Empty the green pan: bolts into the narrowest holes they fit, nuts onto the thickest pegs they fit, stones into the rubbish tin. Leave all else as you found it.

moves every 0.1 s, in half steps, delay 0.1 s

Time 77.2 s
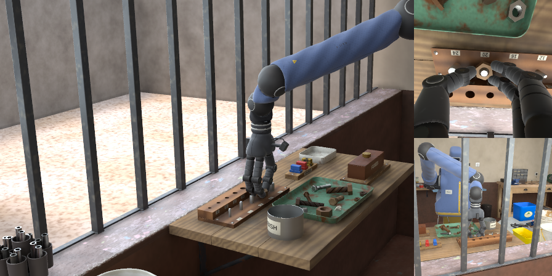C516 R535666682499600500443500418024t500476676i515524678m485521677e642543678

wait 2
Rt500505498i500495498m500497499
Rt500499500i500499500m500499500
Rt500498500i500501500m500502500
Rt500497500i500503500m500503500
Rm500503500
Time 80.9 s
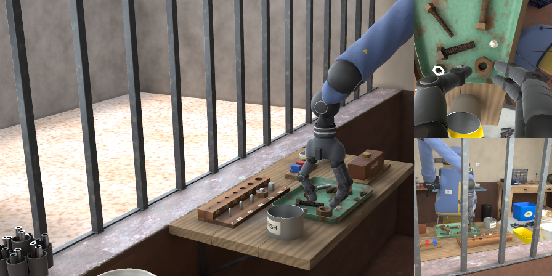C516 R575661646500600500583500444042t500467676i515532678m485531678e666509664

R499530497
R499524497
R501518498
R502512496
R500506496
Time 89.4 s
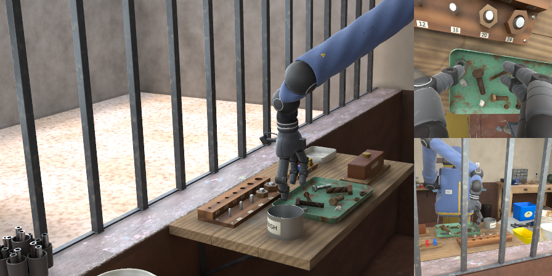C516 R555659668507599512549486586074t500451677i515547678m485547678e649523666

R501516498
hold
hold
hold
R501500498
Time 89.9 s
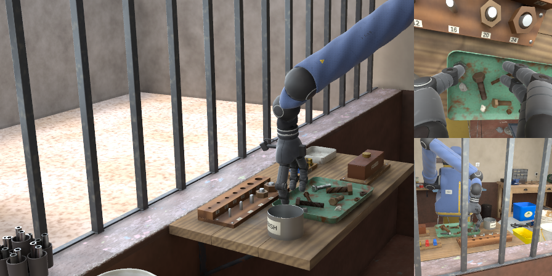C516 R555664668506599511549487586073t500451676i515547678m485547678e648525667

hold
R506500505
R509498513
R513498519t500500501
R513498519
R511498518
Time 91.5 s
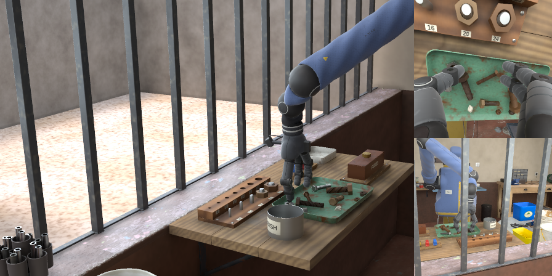C516 R560664676507599512549487586073t500451677i515547678m485547678e653524671

R499476493500544500500
R493484490499566502500
R493492490497580503500
R493492490497586503500
R494494489498588504500
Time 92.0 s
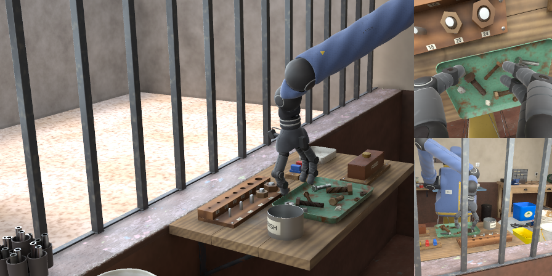C516 R559660674509599507582489557074t500451677i515547678m485547678e654528676

R495494487501588503500t500504500i500496500m500496500
R495494487501588503500t500512500i500488500m500488500e505538537
R493496486500588504500t500512500i500488500m500488500e506540538
R494496489500588504500t500512500i500488500m500488500e507540541
R495498487501588503500t500513500i500487500m500488500e506542538
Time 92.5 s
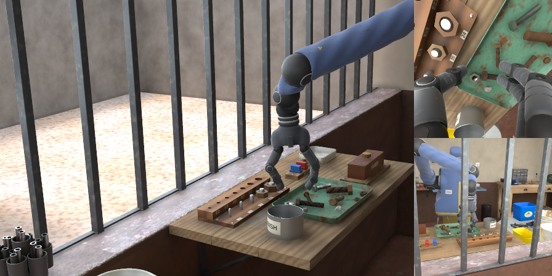C516 R558658672508600499598492480055t500460677i515539678m485538678e656538687

R495498487501590503500t500503499i500498499m500498499e506542536
R493500486503588503500t500509497i500493498m500493498
R493498486504588502500t500504500i500495500m500495500
R495498487504588502500t500508498i500494499m500494499
R494500484504588502500t500512497i500491498m500491498e493530515
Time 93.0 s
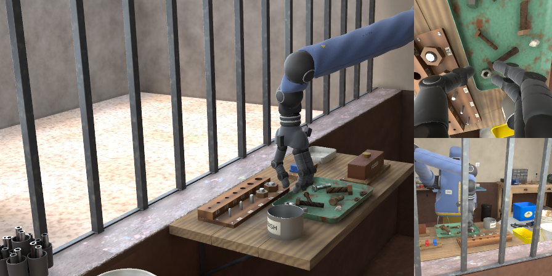C516 R556659669502600496560495420034t500472675i515529677m485529677e658547696

R495500487504586500500t500501500i500499500m500500501e493510501
R494500484504582500500t500504500i500496500m500496500e490476478
R495500487504578500500t500493503i500503502m500503502e492470474
R496498489503564499500e492476479
R497502492500546500500m500502501e492484483
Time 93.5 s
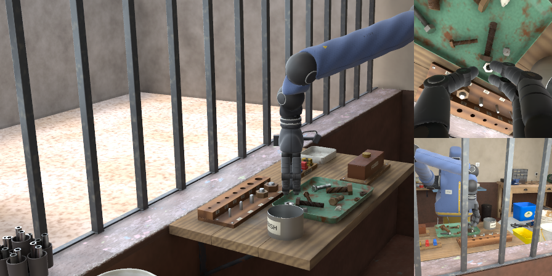C516 R554659666500600500481499402020t500479675i515522677m485522677e657546694

R497502497500524500500
hold
hold
R500498496502500501500
hold
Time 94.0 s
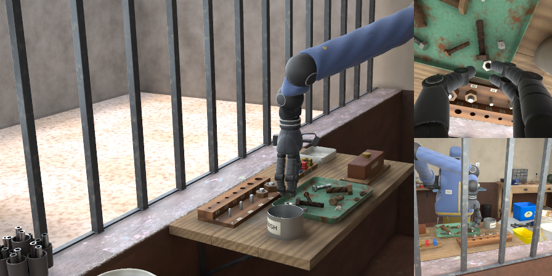C516 R554660666500600500460500408028t500474677i515524678m485524678e657543692

hold
R496512489500506500500
R493528481500512500500
R492538483
R497534492500504500500
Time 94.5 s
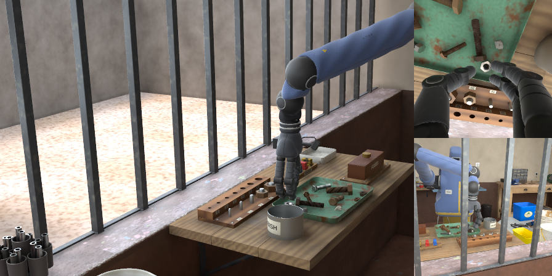C516 R554662664500600500457500410028t500474677i515524678m485524678e655546692

R500526496
R502516496e495510502
hold
R501500498
hold
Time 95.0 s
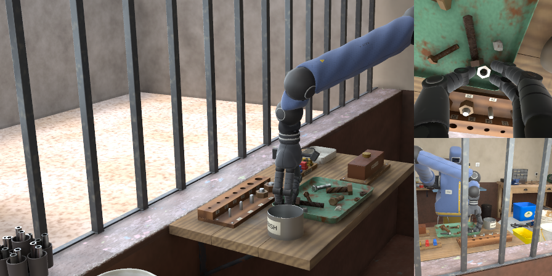C516 R553669663500600500454500411028t500474677i515524678m485524678e653549693

hold
hold
R499498497
Rt500506500i500495500m500495500
hold
Rt500506500i500495500m500495500
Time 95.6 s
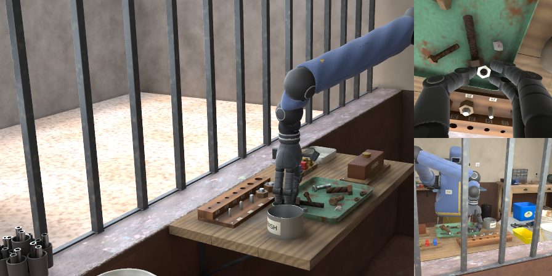C516 R553669663500600500454500411023t500477677i515522678m485522678e653549693

Rt500501500i500495500m500499500
Ri500495500
Rt500502499i500499499m500498499
Rt500507498i500498499m500494498
Rt500511497i500495498m500492498
Ri500494498m500492498
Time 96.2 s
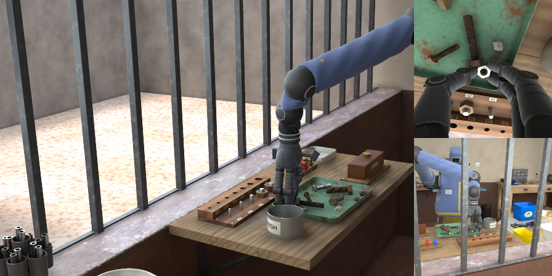C516 R553669663500600500454500411019t500478677i515518678m485521678e653549693

Rt500509497
Ri500494498m500491497
Rt500509496
hold
R496488498t500510496i500493498m500490497
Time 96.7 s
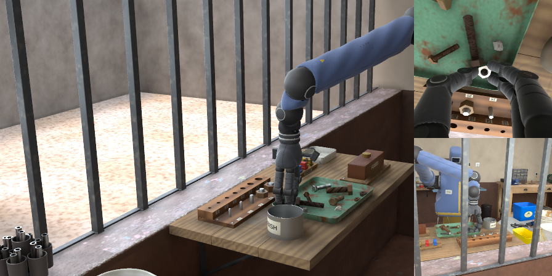C516 R553669663500600500454500411016t500480677i515518678m485521679e653549693

R488468501500502500500
R467450505500504500500
R438442511500508500500i500493497
R413454517500512500500t500511496
R402478521501514498500m500489496e425516434
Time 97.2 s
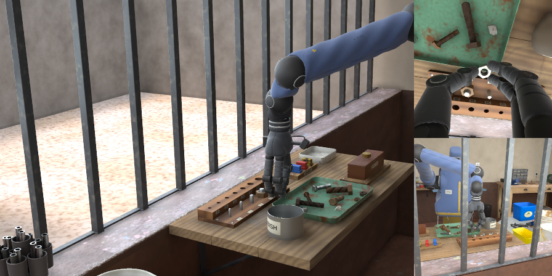C516 R546660665500600500452499412016t500480677i515517678m485521679e650546689

R410496518502512501500t500512495i500492497e427524439
R432504513502510501500e444526454
R463504509
R485502504
hold
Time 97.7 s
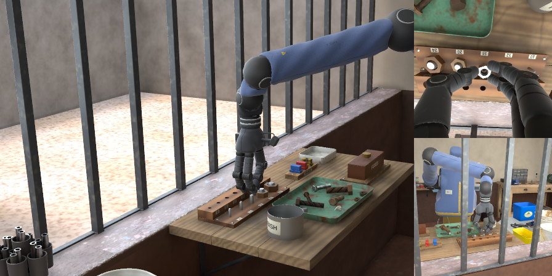C516 R526659670501600499443500418016t500481676i515517678m485521678e635550676

hold
hold
hold
hold
R503502499
R503506499
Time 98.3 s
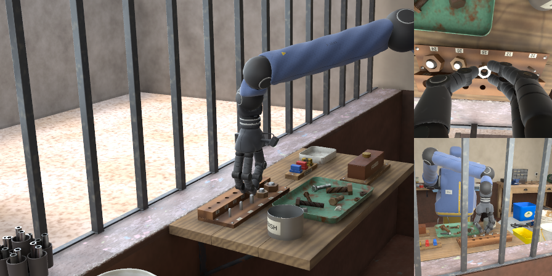C516 R526659670500600500444500417016t500481676i515517678m485521678e635551676

R503508499
R502506496
R502506496
R501508498
R501508498
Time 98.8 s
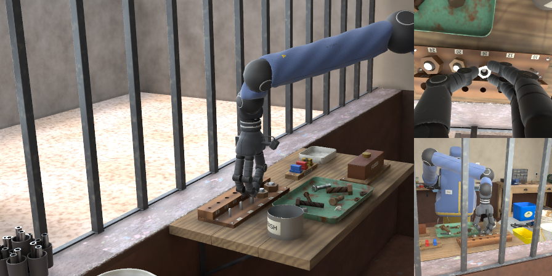C516 R527661670500600500444500417016t500481676i515517678m485521678e635552676

R501510498
R501510498
R501510498
R501508498
R501508498
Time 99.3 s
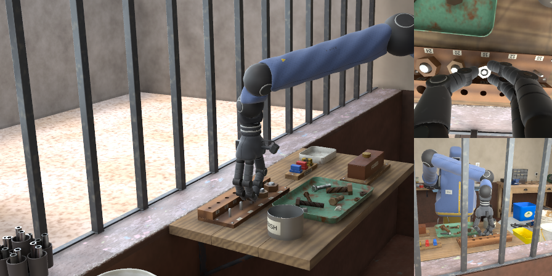C516 R527664670500600500444500417016t500481676i515517678m485521678e635554677

R501508498
R499508497
hold
R502500496
hold
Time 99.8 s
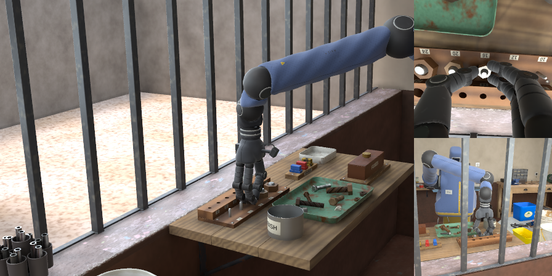C516 R526667670500600500444500417016t500481676i515517678m485521678e634555678

R501498498
Rt500508497i500494498m500491497
Rt500503499i500498499m500497499
Rt500499500i500501500m500501500
Rt500498500i500502500m500502500
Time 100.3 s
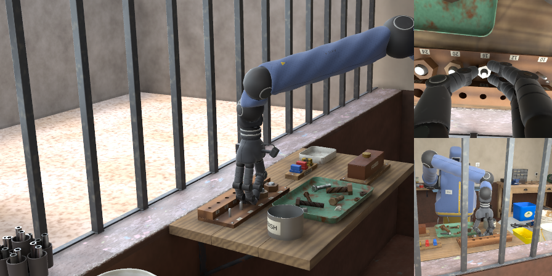C516 R526667670500600500444500417017t500480677i515517678m485521678e634555678

hold
hold
hold
R501472498
R501446498
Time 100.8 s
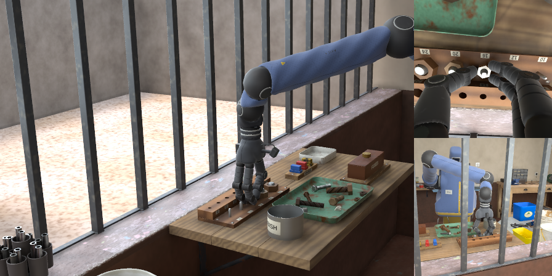C516 R527667670500600500444500417021t500478677i515519678m485523679e634555678

R502434496i500501500m500499500
R502444496
R501466498i500502500
hold
Rm500499499
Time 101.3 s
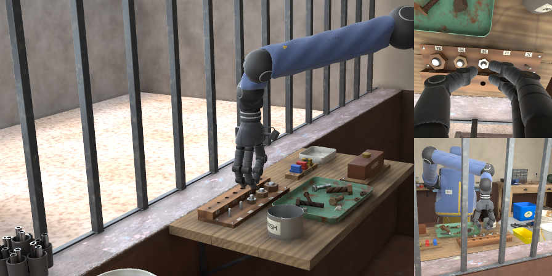C516 R527654670500600500444500417021t500478677i515520678m485522678e636549675

hold
Rm500499500
hold
hold
R503496499
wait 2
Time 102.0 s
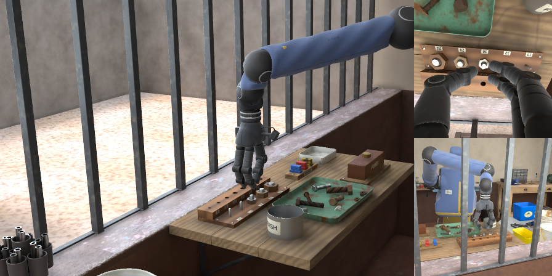C516 R527654670500600500444500417021t500478677i515521678m485521678e636549675

hold
Rt500499500m500501500
Rt500490504i500510504m500510503
Rt500472507i500529506m500532506
Rt500446504i500552504m500548504
Rt500443497i500553498m500557497
Rt500461494i500537495m500540494
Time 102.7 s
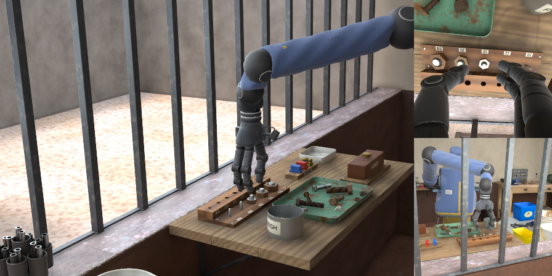C516 R527654670500600500444500417058t500459682i515539683m485541684e636549675

Rt500479493i500522494m500522494
Rm500508497
Rt500495498
R503498497t500499500e499498497
R527496490500502500500
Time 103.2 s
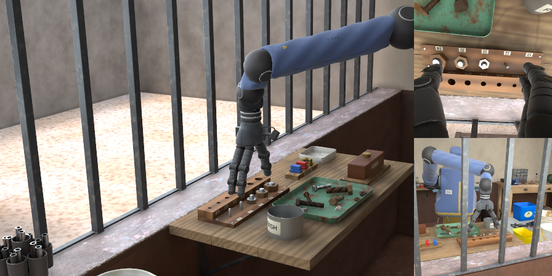C516 R527654670500600500444500417152t500407676i515589678m485590678e636549675

R556492484t500506500i500496500m500496500e541476530
R590492478500504500500t500513500i500488500m500488500e568468549
R614492473500506500500i500488500e583470563
R624494470t500510500i500489500m500489500e589480570
R625496468498504499500t500507500i500489500m500489500e587486565
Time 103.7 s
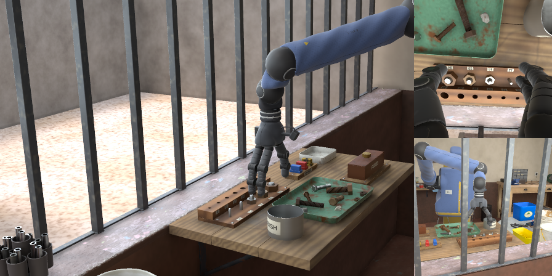C516 R540654667500600501442500419142t500417677i515581679m485582679e650542685

R624500465498506499500t500507500i500489500m500489500e583492558
R624506465499506497500t500506500i500489500m500489500e580498555
R622516466499504497500t500507500i500489500m500489500e573504552
R611526470499504497500t500507500i500489500m500489500e562512547
R581536478t500508500i500489500m500489500e539520536
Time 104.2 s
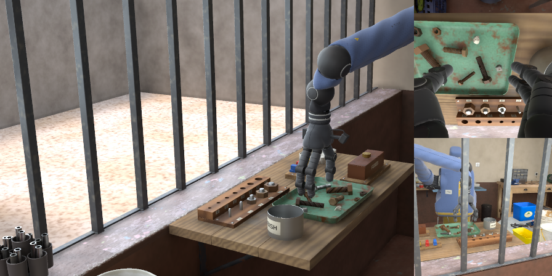C516 R576655657498600501438500422111t500429677i515563678m485564678e672539700

R546540486t500508500i500488500m500489500
R517526492t500509499i500488497m500489498
Rt500509500i500488492m500488493
Rt500509500i500488486m500488488
Rt500509500i500488485m500487484
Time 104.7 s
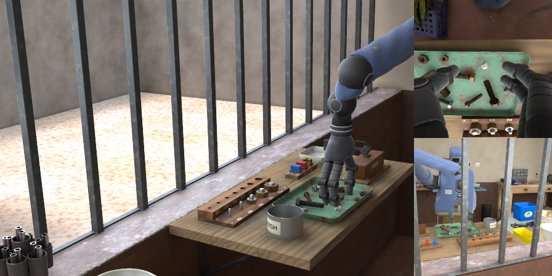C516 R587662654499600500437500422080t500442677i515544675m485546676e677542705

Rt500511495i500490490m500489489
Rt500512489i500490495m500490493
Rt500512485i500491499m500491498
Rt500512487i500494500m500494500
Rt500509492i500495500m500495500
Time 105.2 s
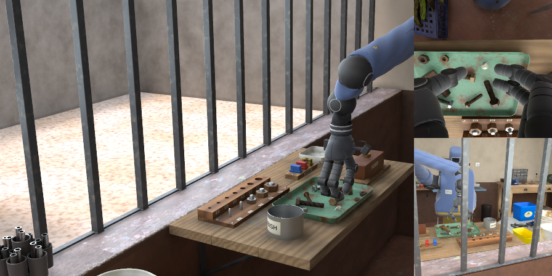C516 R587662654500600500437500422045t500460667i515527660m485528660e677542705

Rt500507497i500495500m500495500
Rt500505499
Rt500505500m500497500
Rt500508500
Rt500506500
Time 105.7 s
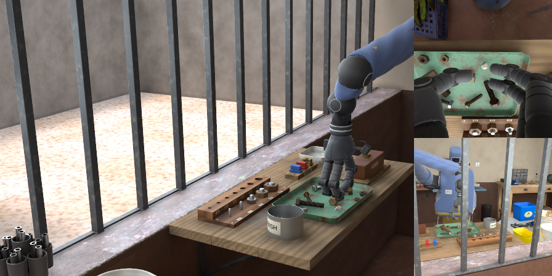C516 R587662654500600500437500422026t500472658i515520660m485521660e677542705

Rt500501500
Rt500501499i500498499m500498499
Rt500502500i500500499m500499500
Rt500503499i500498499m500498499
Rt500501500i500501500m500501500
hold
Ri500501501
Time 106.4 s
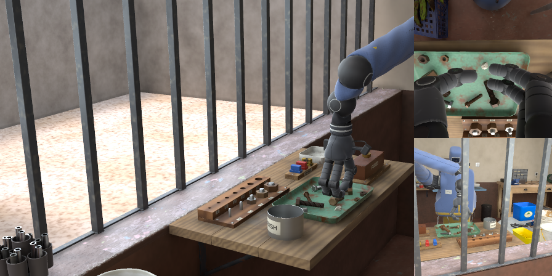C516 R587662654500600500437500422019t500478658i515520659m485520660e677542705

R499500497
hold
hold
hold
R500518496
R500538496
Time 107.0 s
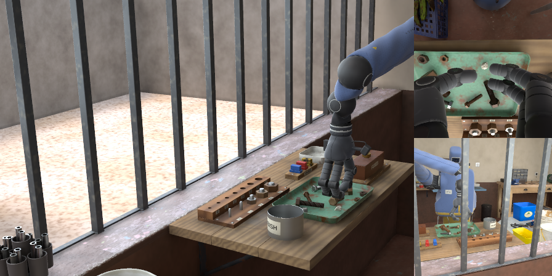C516 R587662654500600500437500422019t500478658i515520660m485520660e677542705

R500548496
R499542497
R500532496
R499520497e494512504
R499508497
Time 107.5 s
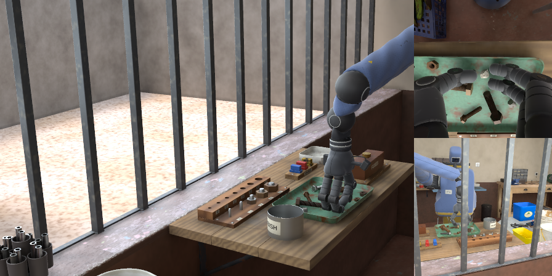C516 R587673654500600500437500422019t500478658i515520660m485520660e674549707

hold
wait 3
R501500498
Rt500505500i500495500m500496500
hold
R499500497t500505500i500495500m500496500
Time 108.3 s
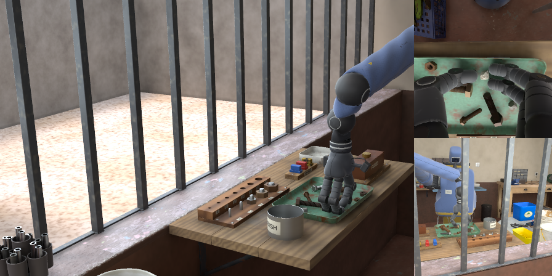C516 R587674654500600500437500422015t500480658i515518660m485519660e673549707

Rt500503500i500495500m500496500
Rt500503500i500496500m500496500
Ri500496500m500496500
Rt500499500i500501500m500499500
R501502498t500500499i500499499m500499499
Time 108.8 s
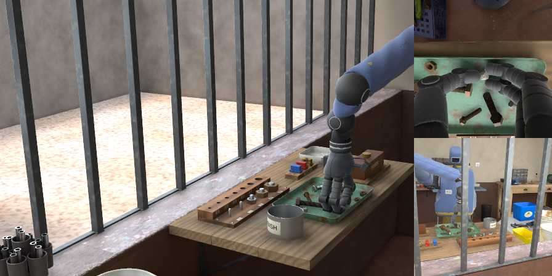C516 R587674654500600500437500422006t500484658i515512660m485515660e673549707

Rt500501499
Rt500503499i500498499m500498499
Ri500498500
hold
Rt500501500
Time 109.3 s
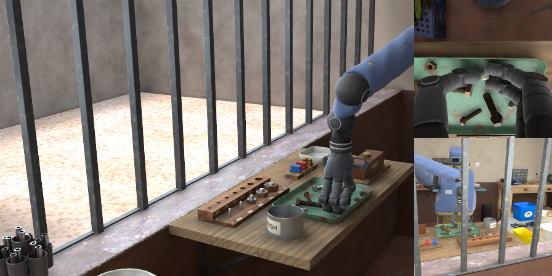C516 R587674654500600500437500422006t500485657i515512659m485515659e673549707

R499494497
R499486497m500497499
R499480497
R502478496
R496470494
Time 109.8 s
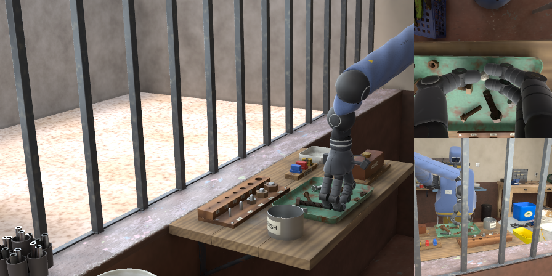C516 R587672654500600500437500422005t500485658i515511659m485514660e674548707

R488456488t500502500
R468446474
R445442452m500497499e457470456
R426448437i500499500e435472441
R413460426t500502499m500496498e422482435
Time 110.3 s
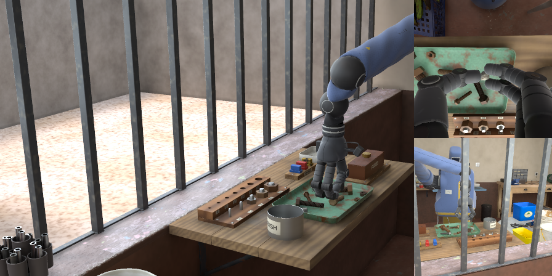C516 R579660647500600500437500422005t500485658i515511659m485514660e670542701

R409478425i500498500e416498434
R407490426e415506432
R409498425e415512432
R411504426e417516431
R426510437e430520441
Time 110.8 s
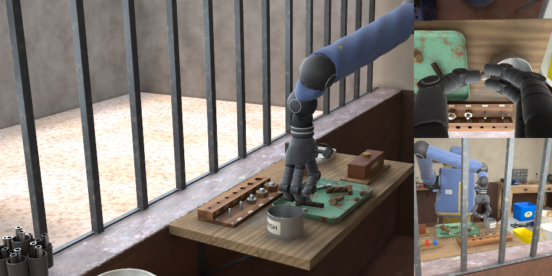C516 R555656629501600500437501422004t500486658i515510660m485514660e649540683

R448518456e451522459
R472516476499500502500e472518480
R489508490
hold
hold
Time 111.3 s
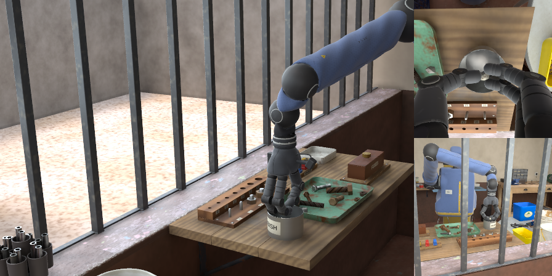C516 R545659621501600500437500422004t500486658i515510660m485514660e637544672

hold
hold
hold
R503498499
hold
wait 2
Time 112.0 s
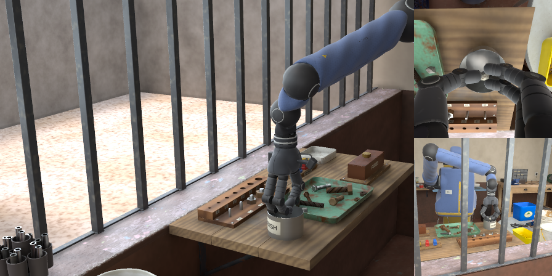C516 R545659621500600500437500422004t500486658i515510660m485514660e637544673

Rt500501500i500499500m500498499
Rt500499500i500499500m500499500
Rt500498500i500502500m500502500
Rt500497500i500503500m500503500
Rt500496500i500505500m500505500
Rt500494500i500509500m500506500
